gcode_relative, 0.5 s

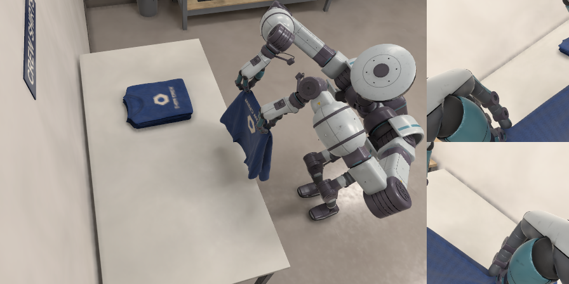R 687 -142 434, -1 0 -100, 99 11 -1, 0, tips 14 58 150, 29 64 154, 4 73 156. L 684 70 430, 1 0 -100, -100 6 -1, 0, tips 23 -54 151, 38 -66 154, 6 -69 153. Base. Camera 1194 793 1509, -21 -53 -82, -96 29 6

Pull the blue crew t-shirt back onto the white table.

M100 (base) -1.1 3.6 0.0
